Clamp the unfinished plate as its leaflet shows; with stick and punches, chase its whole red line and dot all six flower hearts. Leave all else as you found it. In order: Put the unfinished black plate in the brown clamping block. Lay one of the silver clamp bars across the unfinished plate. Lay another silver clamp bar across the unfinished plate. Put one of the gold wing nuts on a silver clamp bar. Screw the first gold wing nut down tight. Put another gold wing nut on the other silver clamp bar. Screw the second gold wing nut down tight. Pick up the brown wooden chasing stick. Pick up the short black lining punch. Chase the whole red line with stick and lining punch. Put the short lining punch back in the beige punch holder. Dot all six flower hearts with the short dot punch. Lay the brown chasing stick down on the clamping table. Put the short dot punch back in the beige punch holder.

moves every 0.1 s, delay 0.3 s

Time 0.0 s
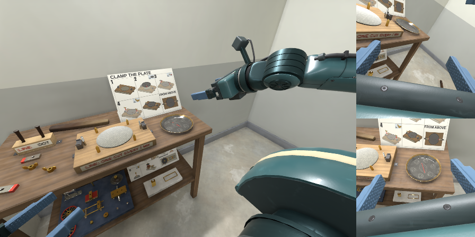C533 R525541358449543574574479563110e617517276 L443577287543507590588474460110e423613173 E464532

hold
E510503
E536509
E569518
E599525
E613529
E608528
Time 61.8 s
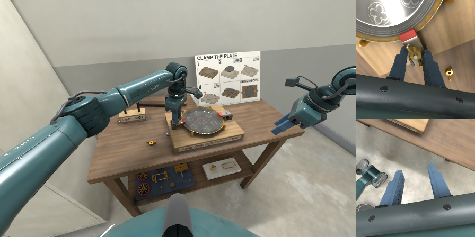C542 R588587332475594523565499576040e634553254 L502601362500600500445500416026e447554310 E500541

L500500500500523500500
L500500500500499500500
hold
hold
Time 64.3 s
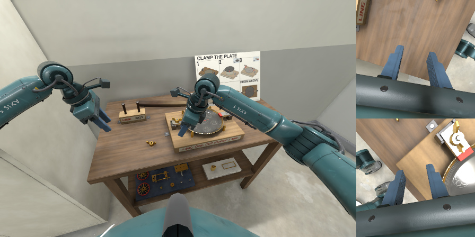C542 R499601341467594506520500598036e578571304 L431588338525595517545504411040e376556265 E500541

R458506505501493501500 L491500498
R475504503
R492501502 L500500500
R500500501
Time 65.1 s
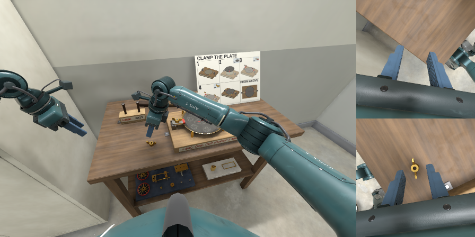C542 R472604344466594502505500600036e555568307 L417588333526594522564500423040e371551254 E500541

R497528495
R497531496
R498529497
R499524499
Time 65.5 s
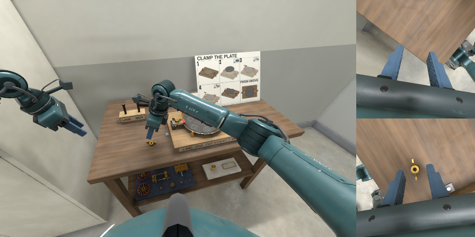C542 R471610343466594502505500600036e555571305 L417588333526594522564500423040e371551254 E500541

R500514500
hold
R500500500500500500500
hold
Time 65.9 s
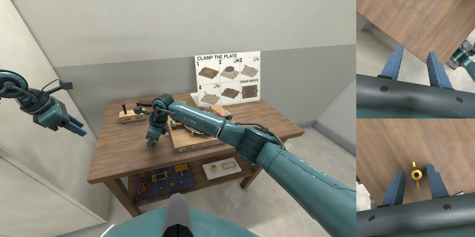C542 R470621342466594502505500600036e555575304 L417588333526594522564500423040e371551254 E500541

hold
R500501500
R500503500
R500505500
R500505500
R500500500
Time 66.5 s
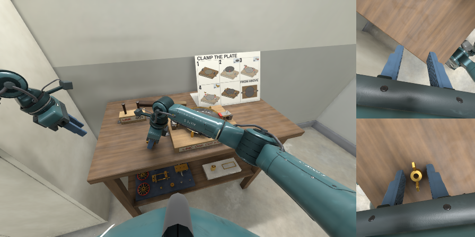C542 R470622342466594502505500600036e555575304 L417588333526594522564500423040e371551254 E500541

hold
hold
hold
hold
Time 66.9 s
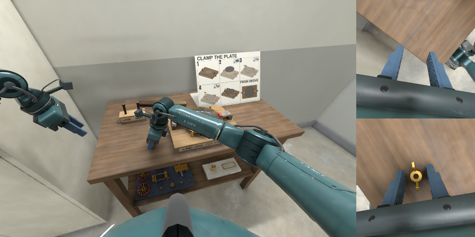C542 R470622342466594502505500600036e555575303 L417588333526594522564500423040e371551254 E500541

hold
hold
R500499501500499500464
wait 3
R500500500
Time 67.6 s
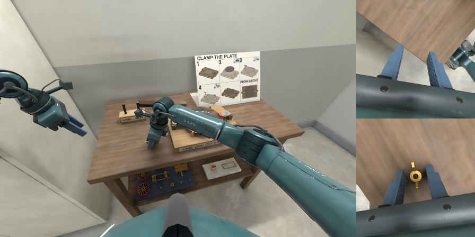C542 R470622342466594502504500600025e555575304 L417588333526594522564500423040e371551254 E500541

hold
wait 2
R501485500
R505469502500501500500
R517457506500502500500
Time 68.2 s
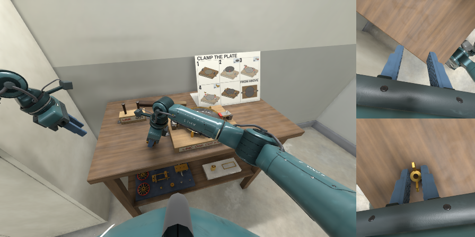C542 R470622342466594502504500600019e555575304 L417588333526594522564500423040e371551254 E500541

R530454510499504500500
R538454513499505500500
R541456514499506500500
R546462515500506500500
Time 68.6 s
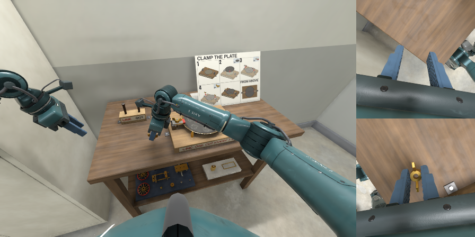C542 R477606345466594503508500600019e561569306 L417588333526594522564500423040e371551254 E500541

R550469516500507500500
R554479518500508500500
R557487519500509499500e534497492
R559495519499510499500
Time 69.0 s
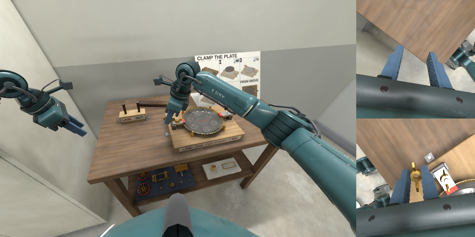C542 R496591351466594506517500599019e574562307 L417588333526594522564500423040e371551254 E500541

R559499520500510500500
R560501520500510500500
R560502520500510500500
R560504520500510500500
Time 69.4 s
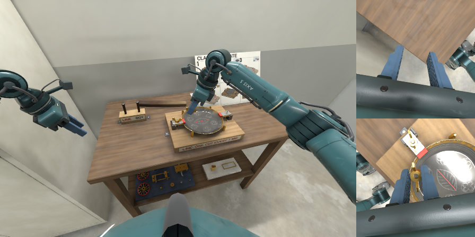C542 R520587359467594510530500595019e589561303 L417588333526594522564500423040e371551254 E500541

R559507520500509500500
R558511519500508499500
R556513518500507499500
R548513516501506500500
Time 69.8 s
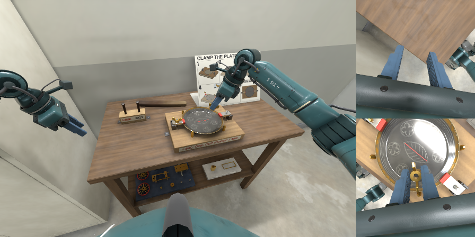C542 R545589368469594514543501590019e599560298 L417588333526594522564500423040e371551254 E500541

R538511513501505500500
R522507507
hold
R500500500
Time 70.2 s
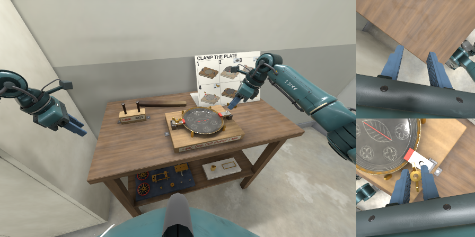C542 R565594374470594517551500586019e604560295 L417588333526594522564500423040e371551254 E500541

hold
R498500501
R490502504
R482505507
R481509507
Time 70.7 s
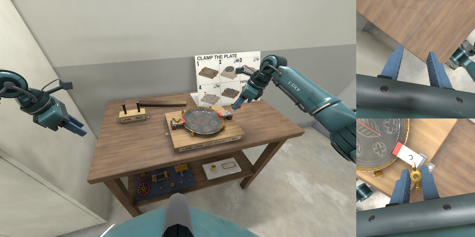C542 R567595375471594518551500586019e604559295 L417588333526594522564500423040e371551254 E500541

R486510506
R494507503
hold
R500500500
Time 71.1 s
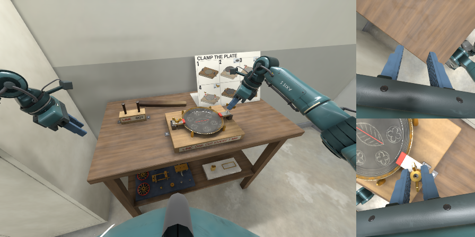C542 R561597377471594517551500586019e600560297 L417588333526594522564500423040e371551254 E500541

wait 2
R500502499
R500505498
R501506498
R501506499
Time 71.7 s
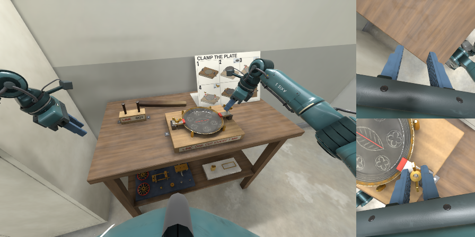C542 R560599378471594518551500586019e599561298 L417588333526594522564500423040e371551254 E500541

R500505500
R500506500
R500506500
R500505500
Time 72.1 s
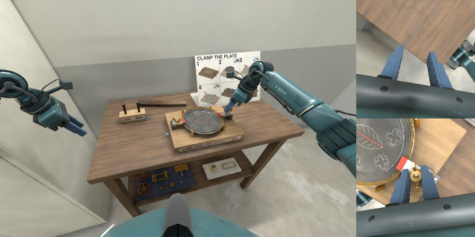C542 R560601377471594518551500586019e600562297 L417588333526594522564500423040e371551254 E500541

R500504500
R500505500
hold
R500500500
